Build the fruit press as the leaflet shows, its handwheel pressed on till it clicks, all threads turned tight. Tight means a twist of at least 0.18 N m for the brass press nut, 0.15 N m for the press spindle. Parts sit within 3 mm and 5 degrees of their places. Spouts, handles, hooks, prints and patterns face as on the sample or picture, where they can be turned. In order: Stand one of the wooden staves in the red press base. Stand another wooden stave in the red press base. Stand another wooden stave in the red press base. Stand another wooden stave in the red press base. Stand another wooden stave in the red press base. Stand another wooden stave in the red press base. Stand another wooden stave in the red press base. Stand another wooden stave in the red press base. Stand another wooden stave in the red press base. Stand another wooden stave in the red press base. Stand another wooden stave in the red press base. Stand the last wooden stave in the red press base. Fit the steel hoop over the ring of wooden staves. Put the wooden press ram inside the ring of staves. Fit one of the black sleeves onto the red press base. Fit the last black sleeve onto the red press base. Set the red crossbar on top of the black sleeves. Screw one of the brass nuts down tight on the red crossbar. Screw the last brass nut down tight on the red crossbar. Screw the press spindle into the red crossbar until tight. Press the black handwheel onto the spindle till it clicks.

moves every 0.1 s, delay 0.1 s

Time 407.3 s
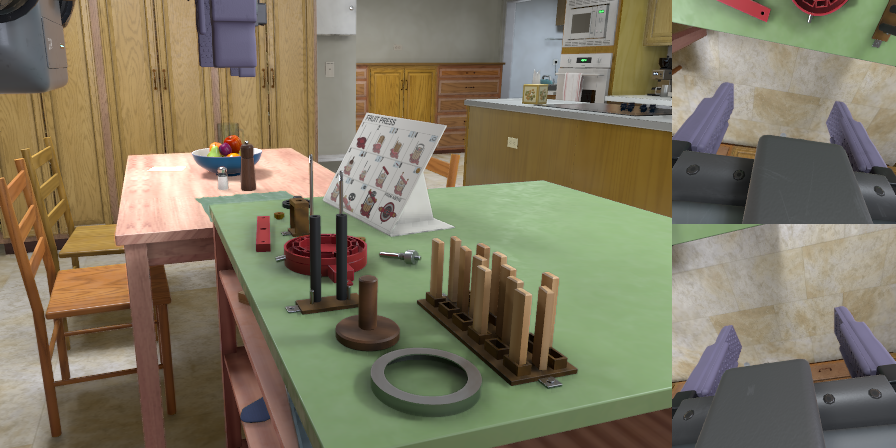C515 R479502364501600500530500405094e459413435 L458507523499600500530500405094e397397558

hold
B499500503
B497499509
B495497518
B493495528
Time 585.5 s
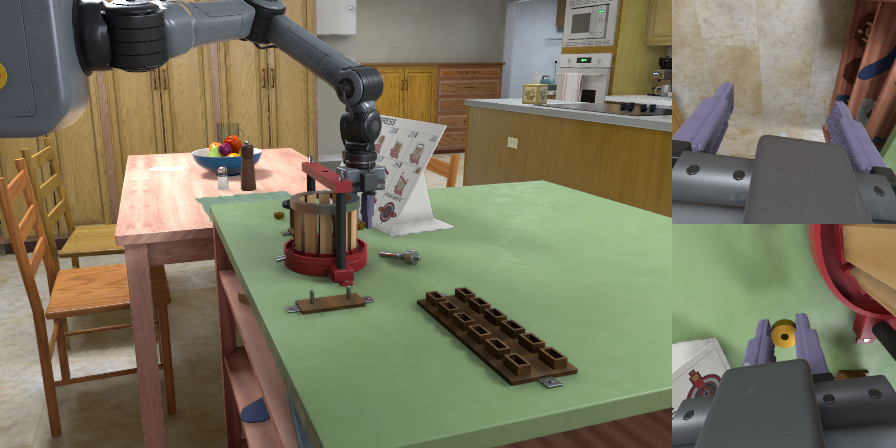C515 R513585549500600500411500455023e459476581 L325525583500600499599500515094e282415528

R498453486500496501500
R498455480500494501500
R497459473500493500500e501474490
R496464467500491500500e504471486
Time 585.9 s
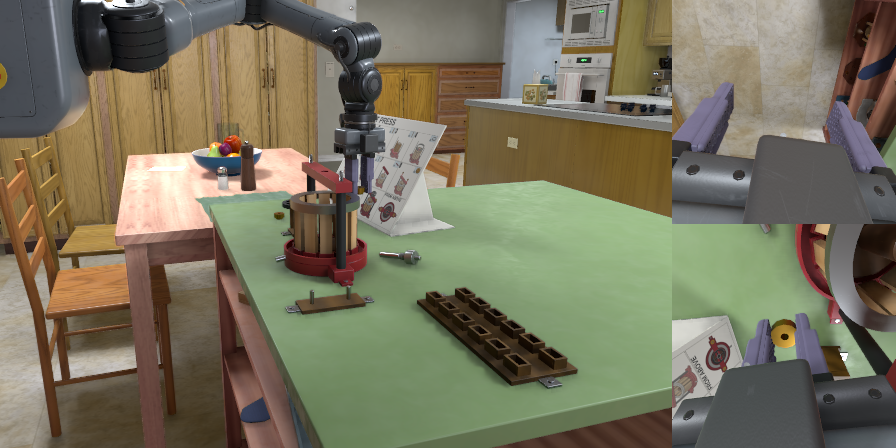C515 R513564544500600500413500450023e455466581 L325525583500600499599500515094e282415528

R495470462500490501500e508473483
R495474458499489501500e511477482
R494478456499488501500e514484482
R494481455500487500500e515484479
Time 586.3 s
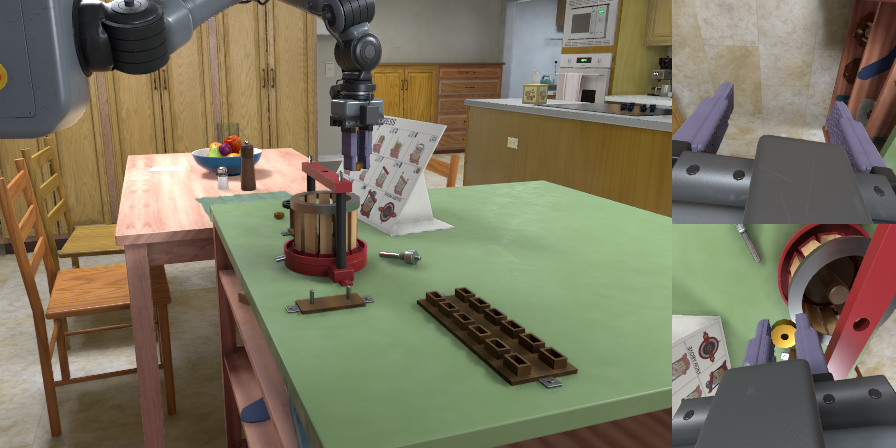C515 R511550528500600500422500438023e458455574 L325524583501600499599500515094e282415528

R494484453500487500500e517488478
R495486453500488500500e519489476
R495489457500488500500e517488475
R495493462499489500500e516494479
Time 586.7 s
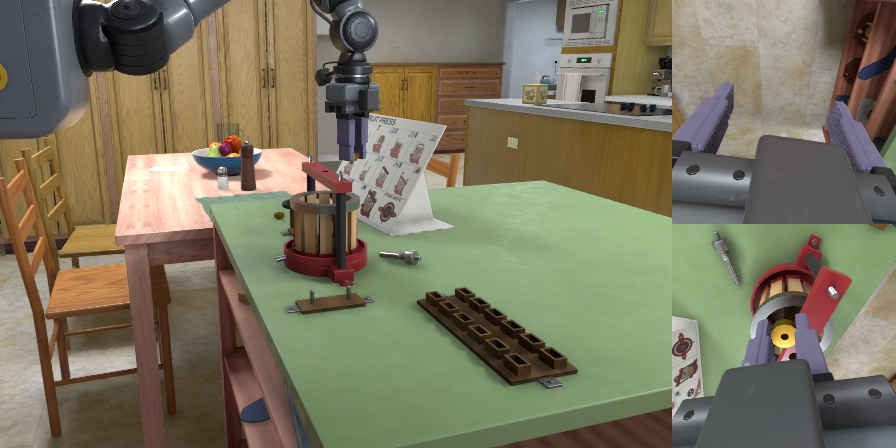C515 R508543507500600500435501424023e466449564 L325525583500600499599500515094e282415528

R496500474499493501500
R498504485500496501500
R500504494500498500500
hold
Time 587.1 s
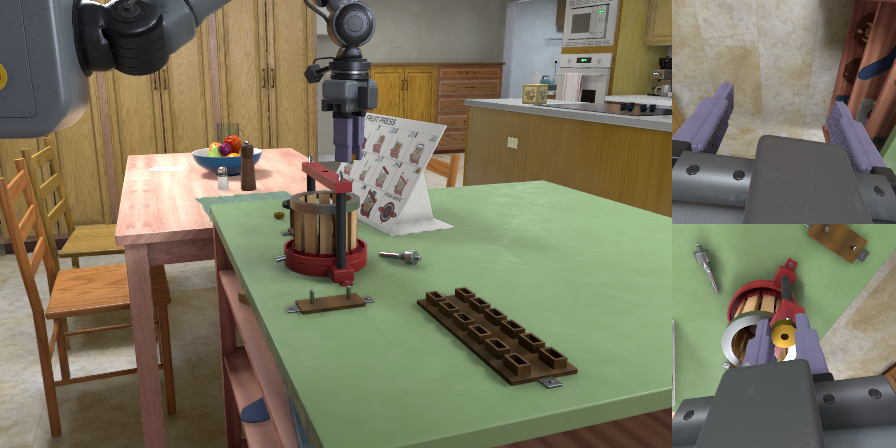C515 R506542495500600500444500417023e472448557 L325525583500600499599500515094e282415528

hold
hold
R496501503
R492502505
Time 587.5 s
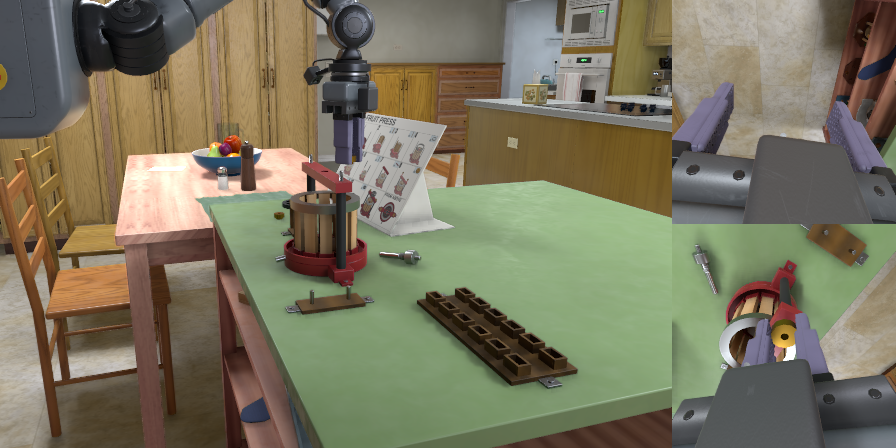C515 R506542495500600500445500417023e472448557 L325525583500600499599500515094e282415528

R492504505
R494506504
R497508502
R499508501
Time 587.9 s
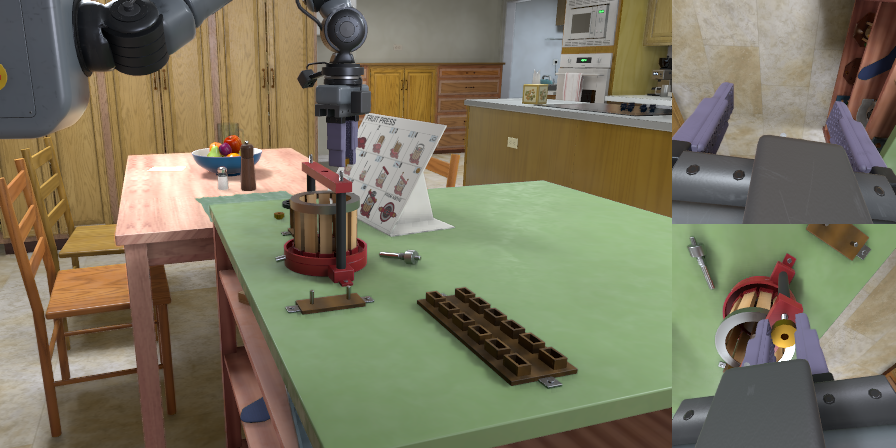C515 R503544497500600500445500417023e471449559 L325525583500600499599500515094e282415528

R500508500
R500509500
R500509500
R500505500
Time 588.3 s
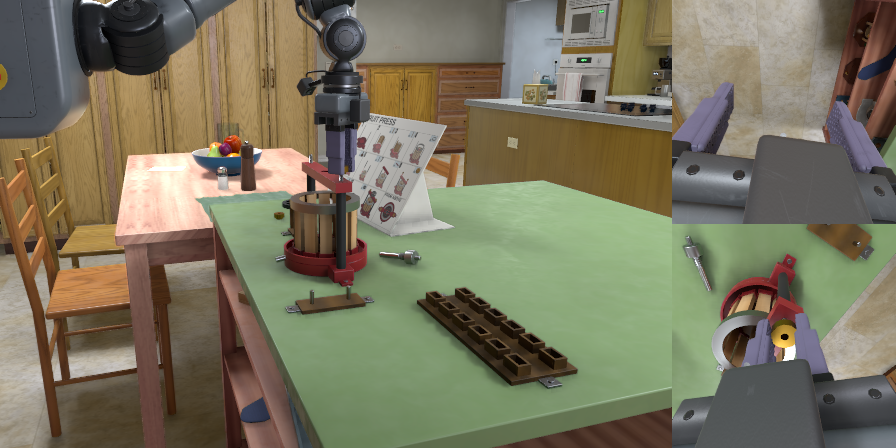C515 R503548497500600500445500417023e472450559 L326525583500600499599500515094e282415528

R500503500
hold
hold
R499500501500523500500
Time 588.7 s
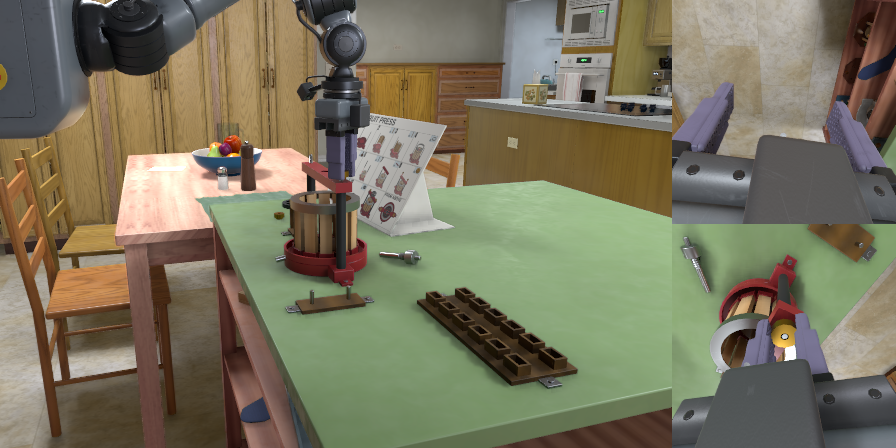C515 R503549497500600500445500417023e472450558 L326525583500600499599500515094e282415528

R499500501500546500500
R500500501500555500500
R500500501500556500500
R500500501499556500500e496489494
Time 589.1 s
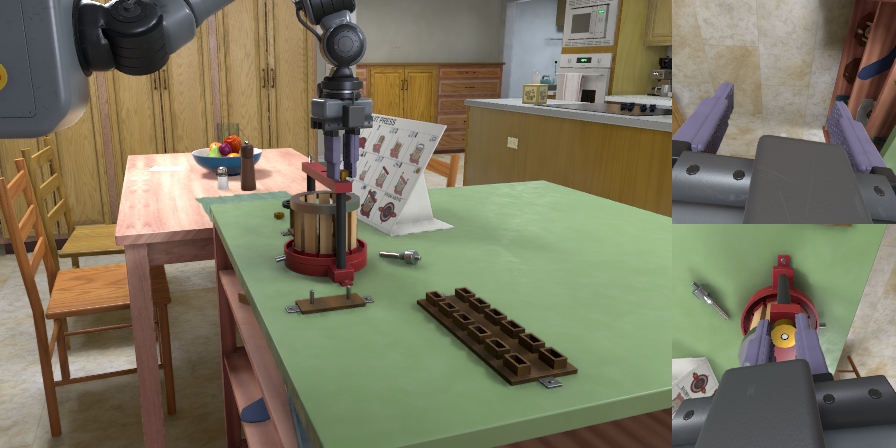C515 R503549497500600500410500457023e472448557 L326525583500600499599500515094e282415528

R500500501499555500500
R500500501500555500500
R500500501500555500500
R501500501499555499500
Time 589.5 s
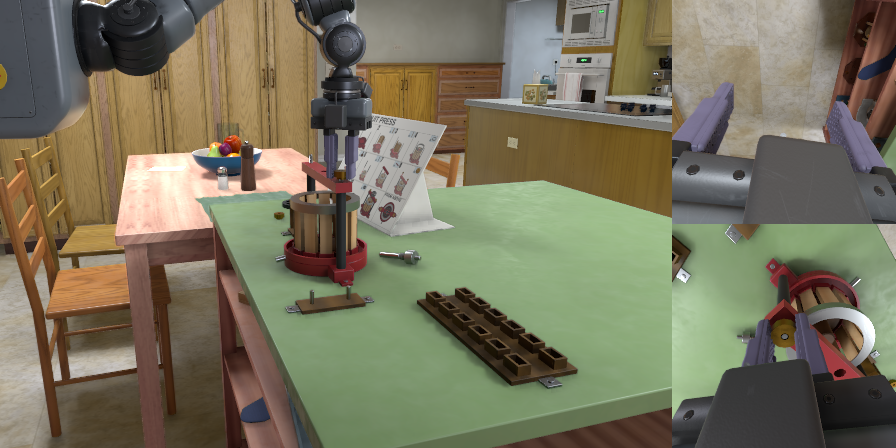C515 R503549497500600500408500539023e471444555 L325525583500600499599500515094e282415528

R501500501499555499500
R501500501500555499500
R501500500500555499500e497489491
R501500500499555500500
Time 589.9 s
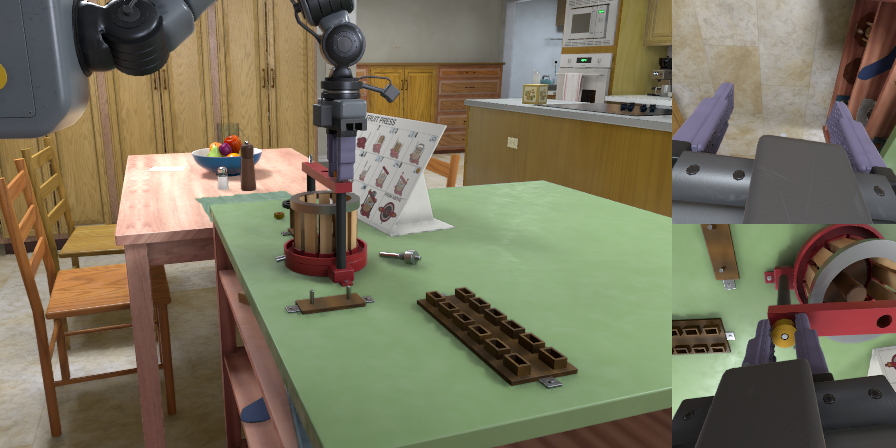C515 R503549497500600500467500594023e469440552 L325525583500600499599500515094e282415528

R501500500499556500500
R501500500499556499500
R501500499499555499500
R501500499499555500500e496489490
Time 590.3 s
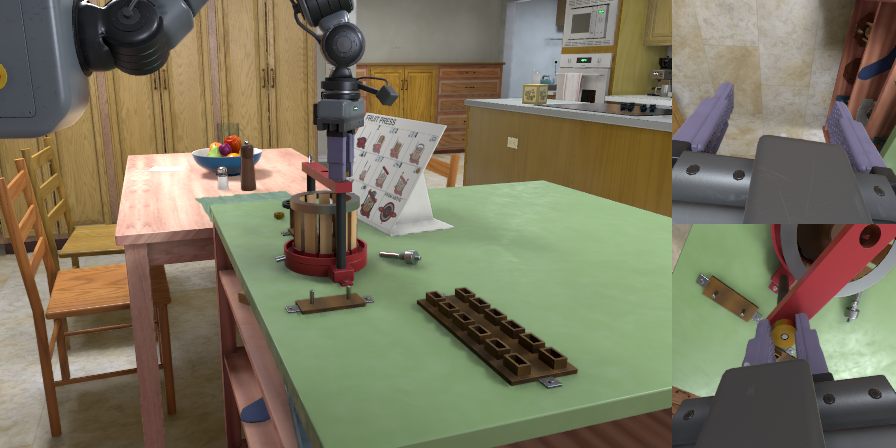C515 R503549497500600500548500588023e468436549 L325525583500600499599500515094e282415528

R501500499499556500500
R501500499499555500500
R501500499499555500500e500500500
R501500499499555500500
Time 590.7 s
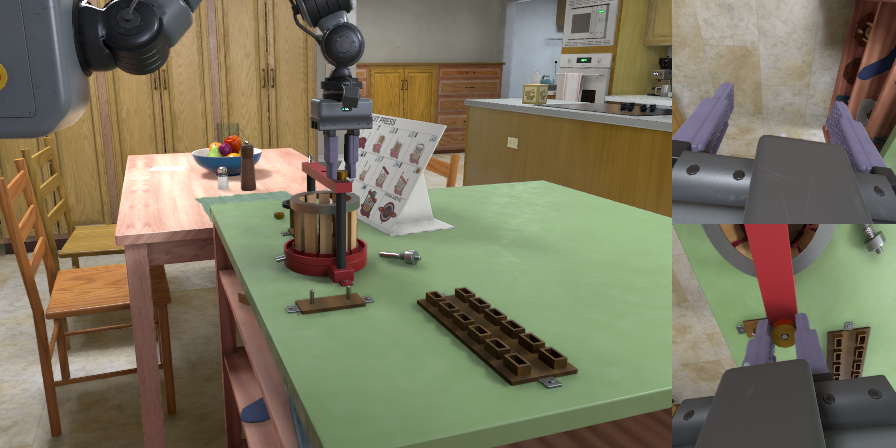C515 R503549497500600500597500523023e467432544 L325525583500600499599500515094e282415528

R501500498499555500500e499498497
R501500499499556500500e501503503
R500500498499556500500
R500500499499555500500
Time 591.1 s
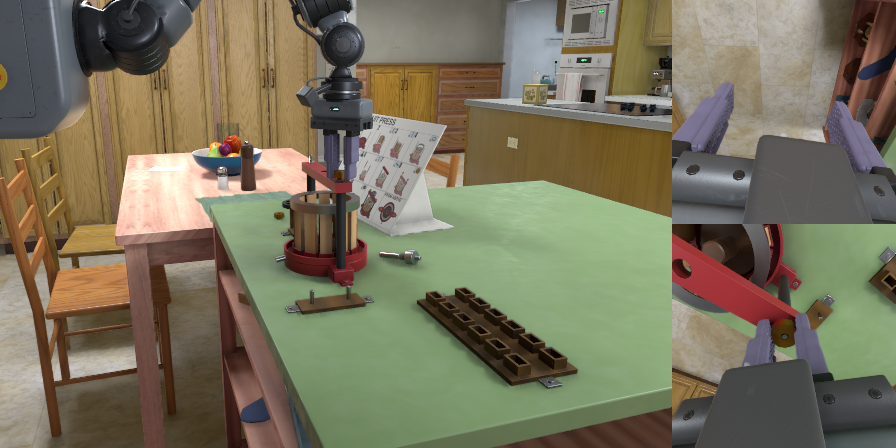C515 R503549497500600500583500444023e467432544 L325525583500600499599500515094e282415528

R500500499499551501500
R500500499499532500500
R500500499499512500500
hold
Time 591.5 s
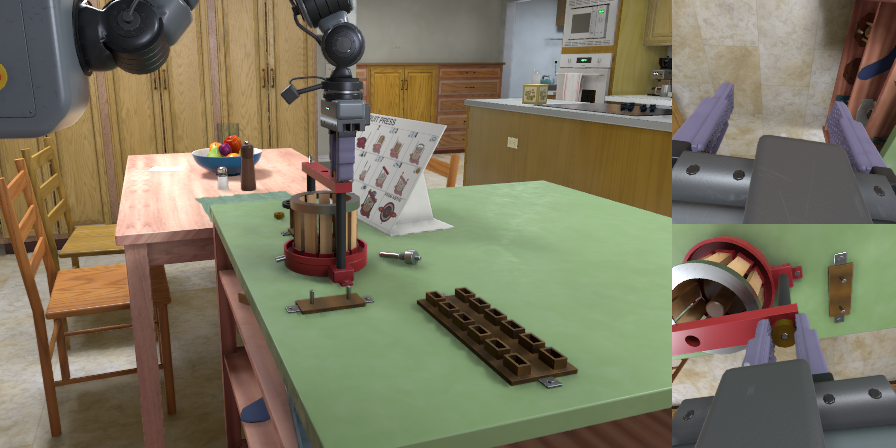C515 R503549497500600500528500404023e466430542 L325525583500600499599500515094e282415528

hold
R500500499500499500511
hold
hold
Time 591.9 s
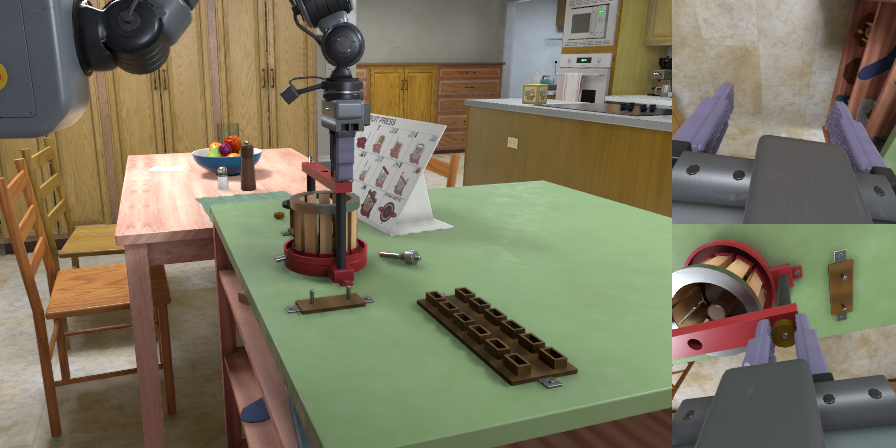C515 R503549497500600500526500403023e466430542 L325525583500600499599500515094e282415528

hold
hold
hold
R500500500500497500500
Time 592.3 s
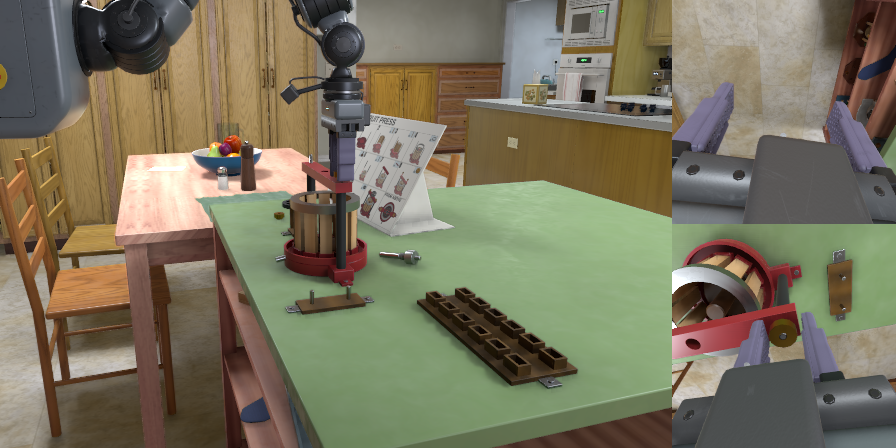C515 R503549497500600500526500404034e466430542 L325525583500600499599500515094e282415528

R500500500500477500500
R500500500500456500500
R500500501500447500500
R500500500500446500500
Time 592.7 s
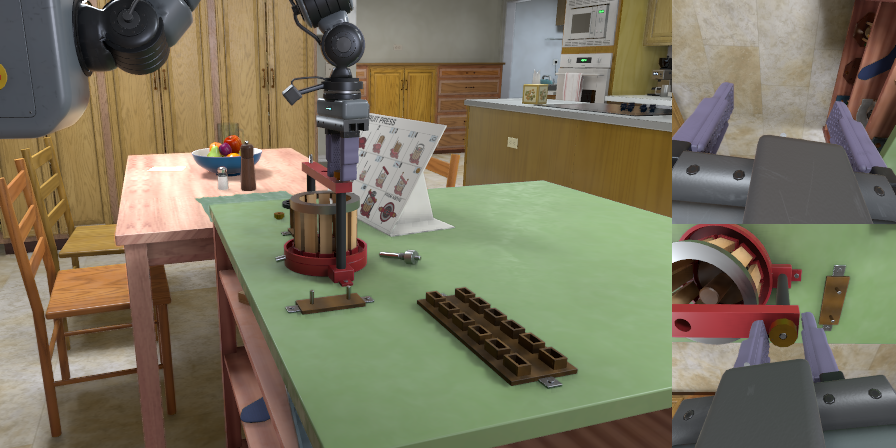C515 R503549497500600500557500418034e467432544 L325525583500600499599500515094e282415528

R500500500500445500500
R500500500500445500500
R500500500500445501500
R500500500500446501500
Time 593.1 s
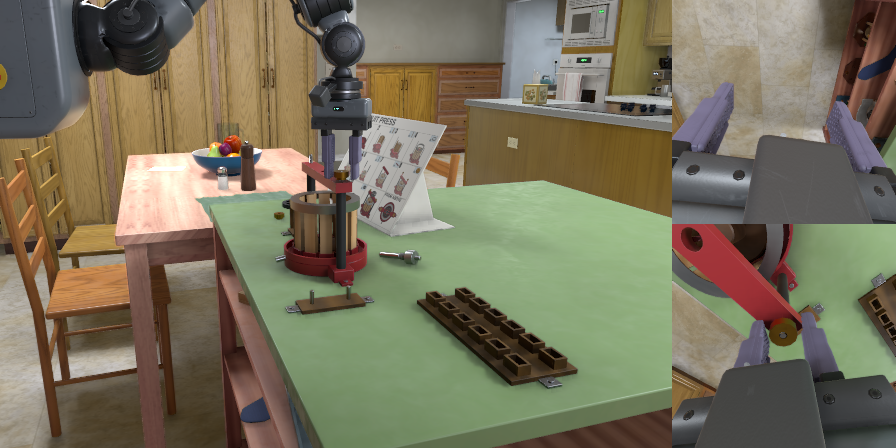C515 R503549497501600500599499486034e468436548 L325525583500600499599500515094e282415528

R500500500501445500500
R500500500501445500500
R500500500500445500500
R500500500500445500500
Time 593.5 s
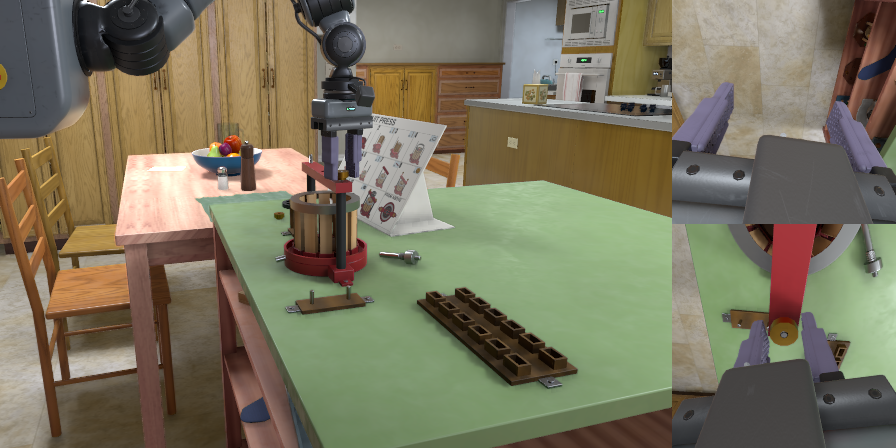C515 R503549497500600500577500564034e470440552 L325525583500600499599500515094e282415528

R500500500501446500500
R500500500501446500500
R500500500500445500500
R500500500500445500500
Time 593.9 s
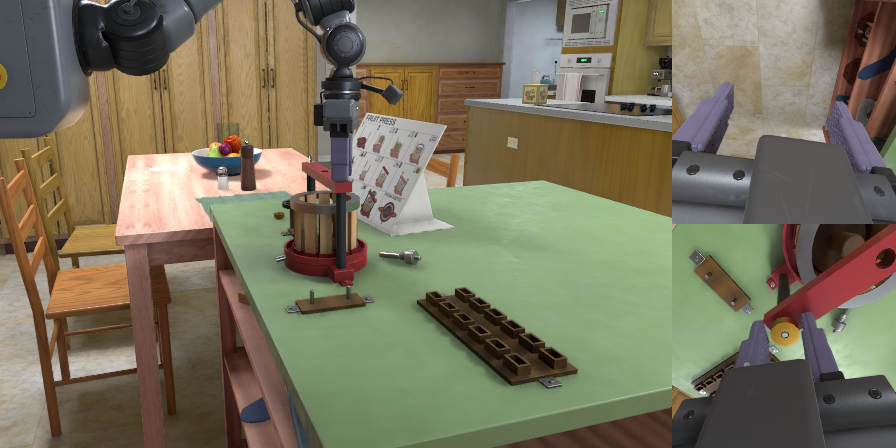C515 R503549497500600500505500600034e471445555 L325525583500600499599500515094e282415528

R500500500500445500500
R500500500500445500500e502506503
R500500500500445501500
R500500500501446501500
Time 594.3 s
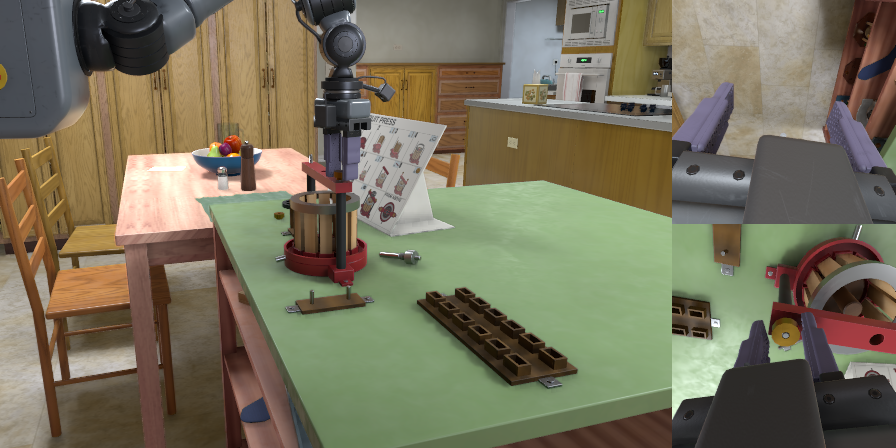C515 R503549497500600499429501571034e472448557 L325524583500600499599500515094e282415528

R500500500501446500500
R500500500501445500500
R500500500500445500500
R500500500500445500500
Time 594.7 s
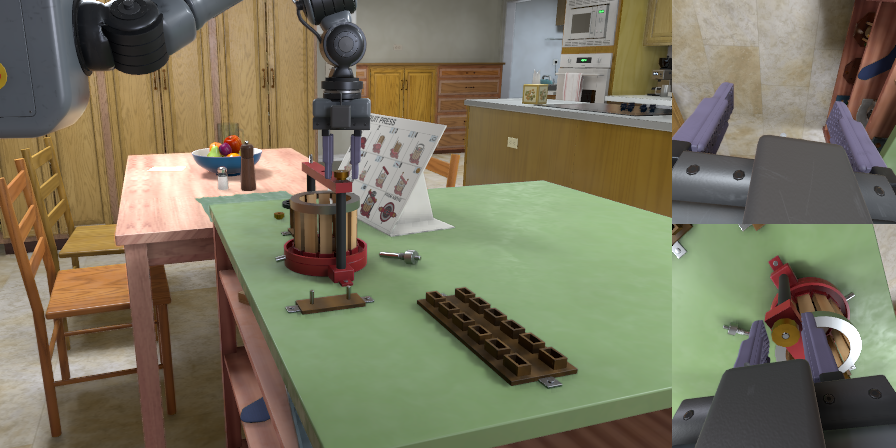C515 R503549497500600500400500496034e473452559 L325525583500600499599500515094e282415528

R499500500500445500500e500503501
R500500499500449500500e498493496
R500500500500468501500
hold
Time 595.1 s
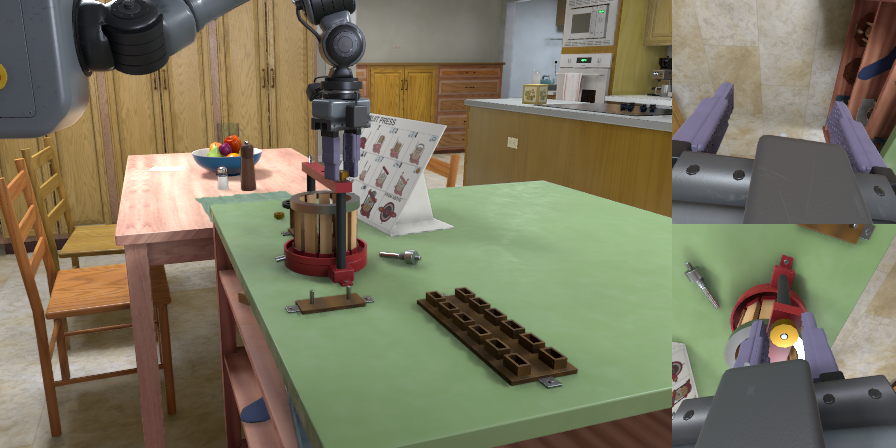C515 R503549497500600500434500425034e473453559 L325525583500600499599500515094e282415528

R500500500500498500500
R500500500500500500492
hold
hold
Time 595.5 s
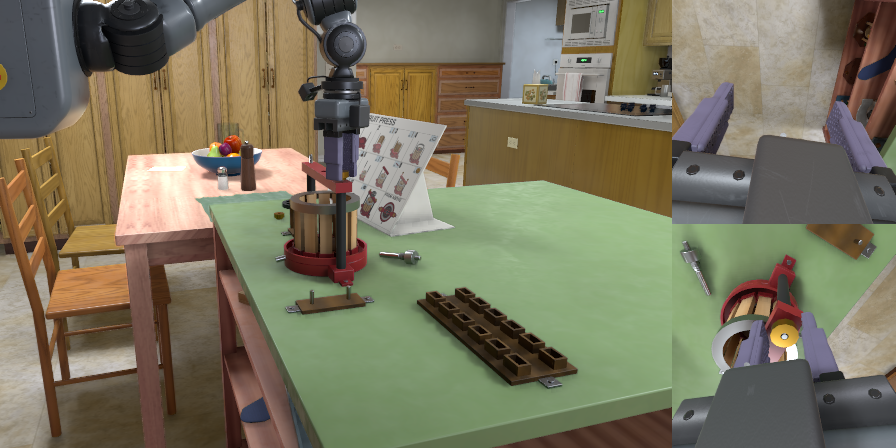C515 R503549497500600500442500419034e473453559 L325525583500600499599500515094e282415528

hold
R500500500500500500492
hold
R500500500500504500500
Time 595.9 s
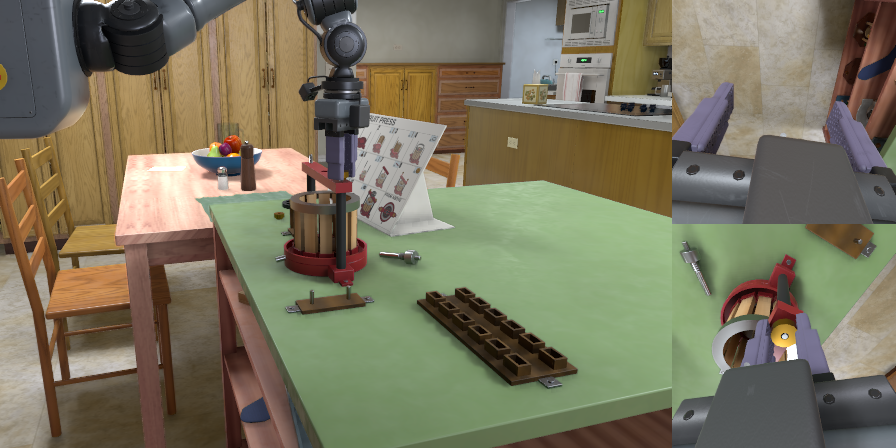C515 R503549497500600500442500419024e473453559 L325525583500600499599500515094e282415528

R500500500500523500500
R500500500500544500492
R500500500500553499500e497489495
R500500500499555499500
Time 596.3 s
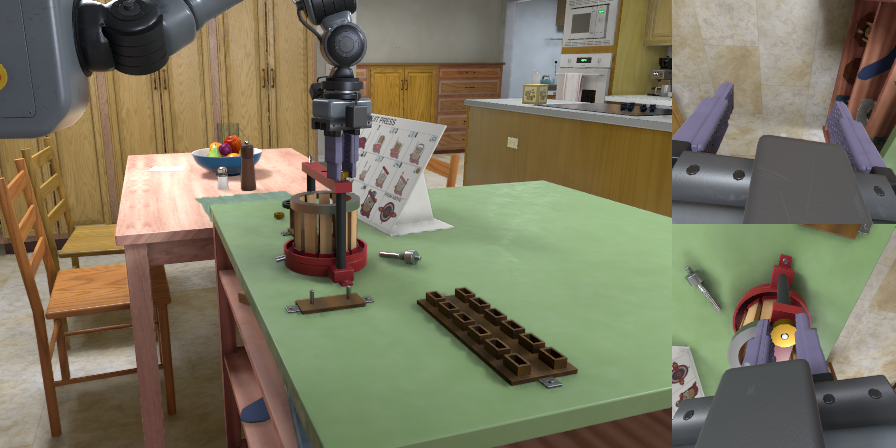C515 R503549497500600500418500443023e473451558 L325525583500600499599500515094e282415528

R500500500499556500500
R500500500500555500500
R501500500500555500500
R501500500499555500500
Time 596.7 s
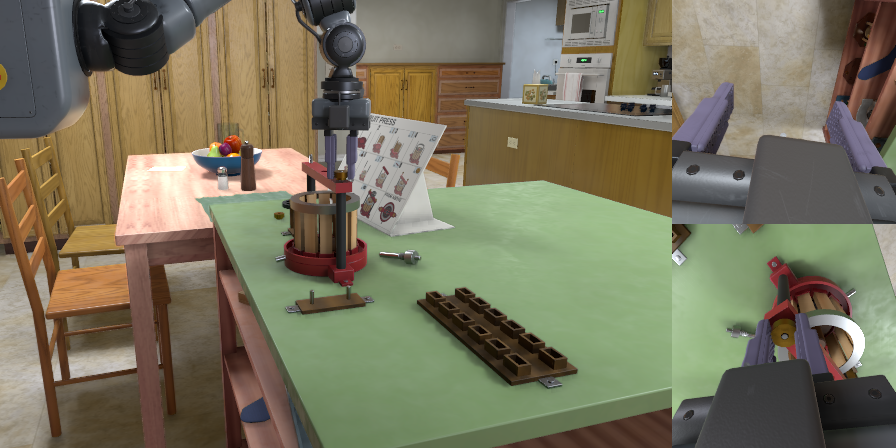C515 R503549497500600500403500523023e472447556 L325525583500600499599500515094e282415528

R501500500499555500500
R501500500500555500500e497488492
R501500500500556499500
R501500500499556499500
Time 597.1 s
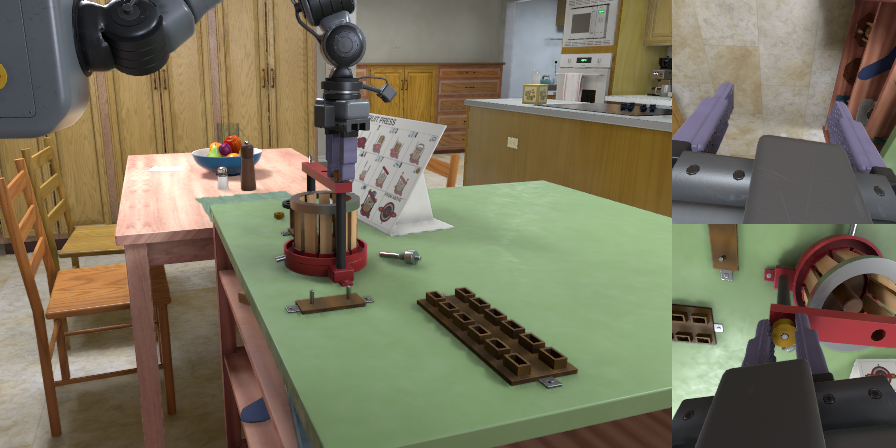C515 R503549497500600500451500587023e470443554 L325525583500600499599500515094e282415528

R501500499499555500500
R501500499499555500500
R501500499499555500500
R501500499499555500500
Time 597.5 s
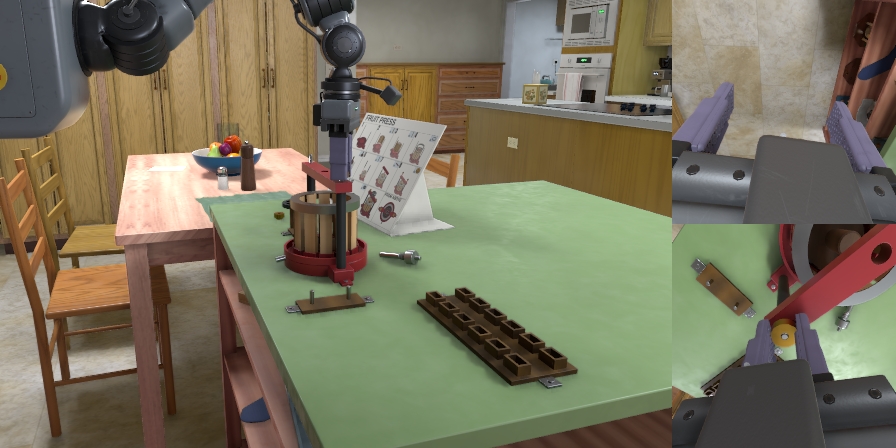C515 R503549497500600500532500595023e469439551 L325525583500600499599500515094e282415528

R501500499499555500500e496489491
R501500499499556500500
R501500499499556500500
R501500499499555500500
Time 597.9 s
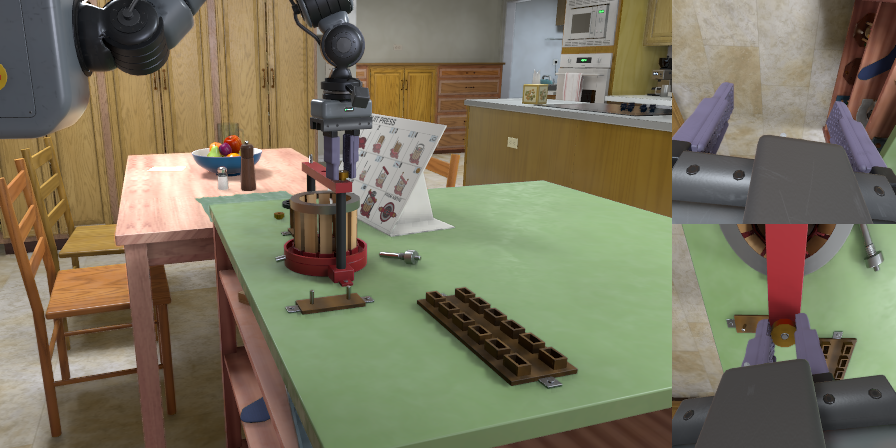C515 R503549497500600501592500539023e468434547 L325525583500600499599500515094e282415528

R501500499499555500500
R501500499499555501500e500501501
R501500499499555501500
R500500499499555500500
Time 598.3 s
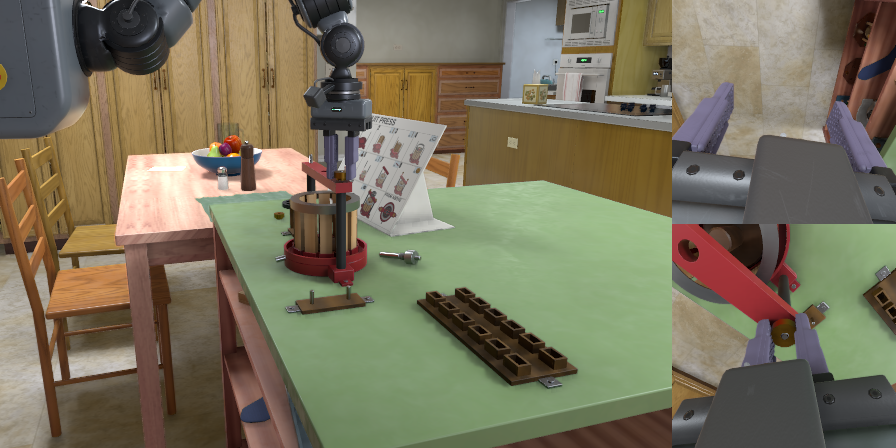C515 R503549497500600501591500458023e467432544 L325525583500600499599500515094e282415528

R500500499499555500500
R500500499499552500500
R500500499499533500500
hold
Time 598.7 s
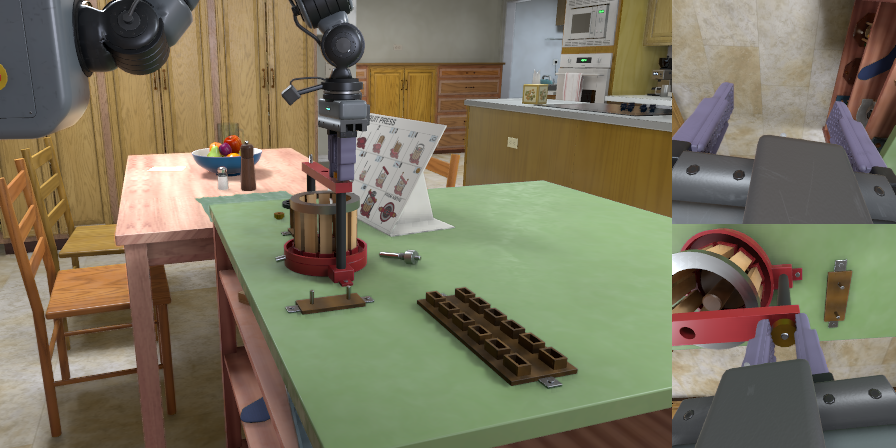C515 R503550497500600500532500405023e466430541 L325524583500600500599500515094e282415528

hold
R500500499500500500500
hold
hold
R500500499500500500511
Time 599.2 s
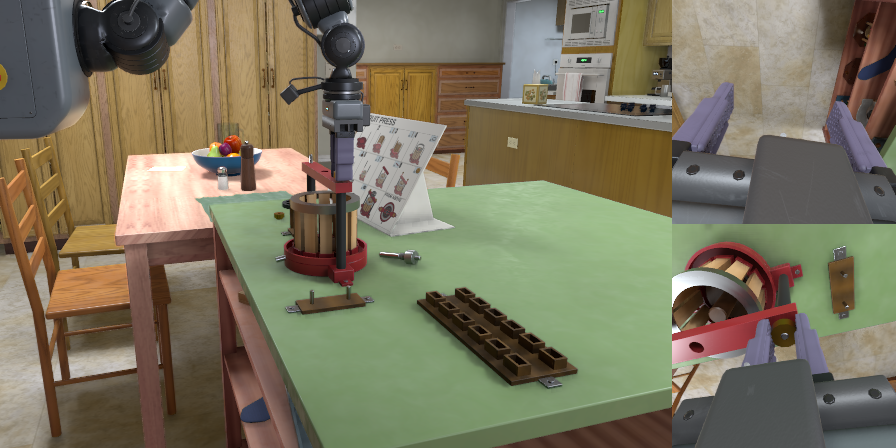C515 R503550497500600500522500402023e465429541 L325525583500600499599500515094e282415528

hold
hold
hold
hold
hold
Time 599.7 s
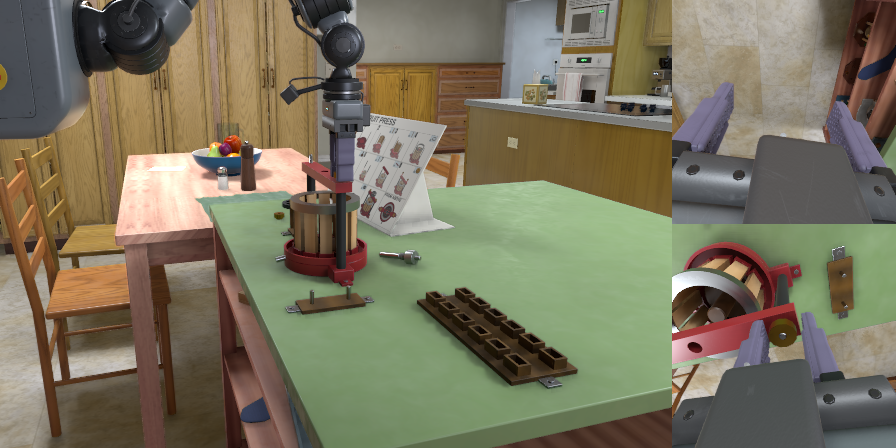C515 R503550497500600500522500402034e466429541 L325525583500600499599500515094e282415528

R500500501500496500500
R500500500500477500500
R500500500500456500500
R500500500500447500500
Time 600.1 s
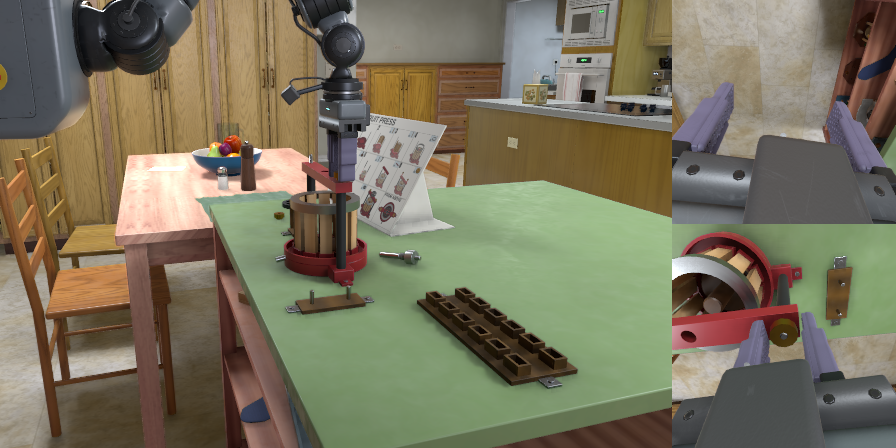C515 R503550497500600500545500411034e466430542 L325525583500600499599500515094e282415528

R500500500500446500500
R500500500500445500500
R500500500500445500500
R500500500500445500500
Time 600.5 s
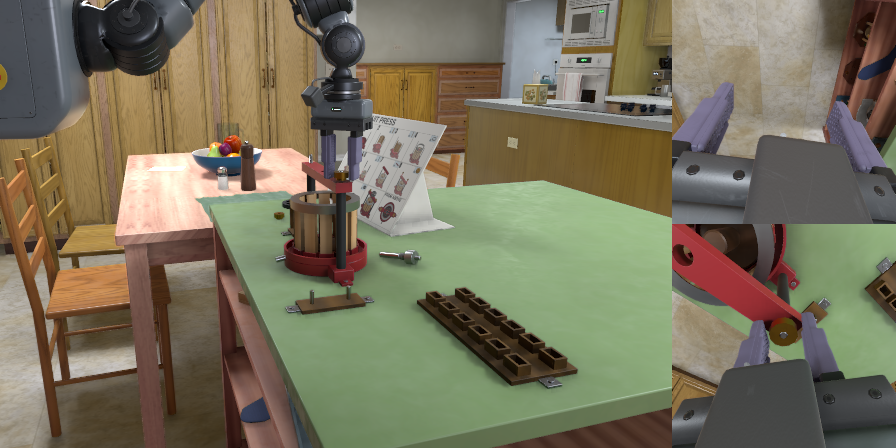C515 R503550497500600500596500472034e467434546 L325525583500600499599500515094e282415528

R500500500500445500500
R500500500500445501500
R500500500501446501500
R500500500501446500500e503506504
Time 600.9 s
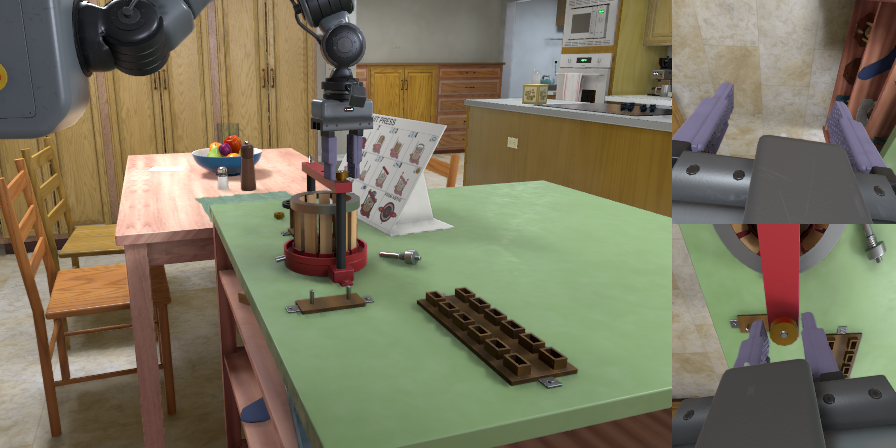C515 R503549497500600499585500552034e469439551 L325525583500600499599500515094e282415528

R500500500500445500500
R500500500500445500500
R500500500500445500500
R500500500501445500500
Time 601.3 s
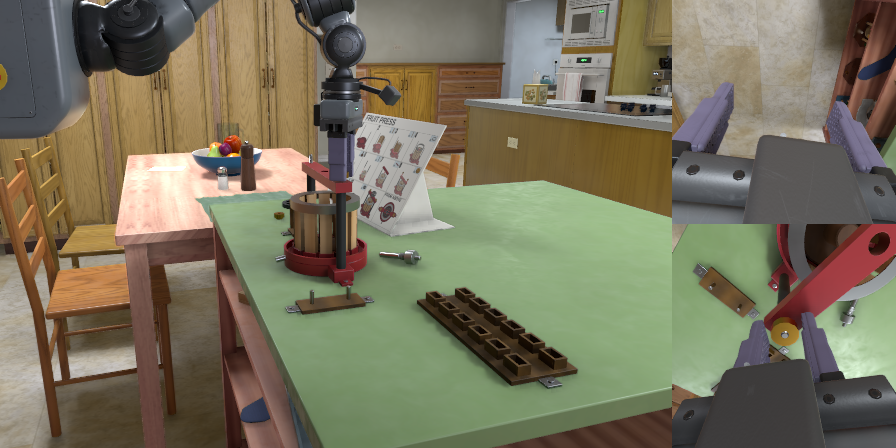C515 R503549497500600500519500598034e470442553 L325525583500600499599500515094e282415528

R500500500501445500500
R500500499500446500500
R500500500500446500500
R500500501501445500500
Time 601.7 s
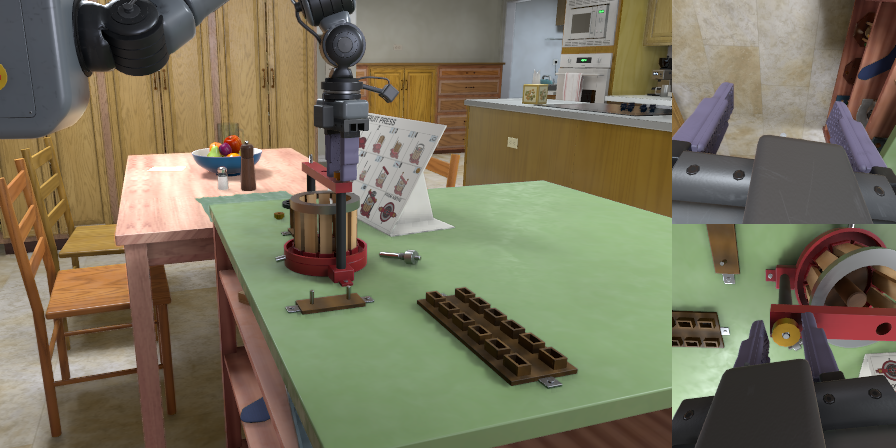C515 R503549497500600500441501581034e471447556 L325525583500600499599500515094e282415528

R500500500500445500500e502506503
R500500500500445500500
R500500500500445501500
R500500500500446501500
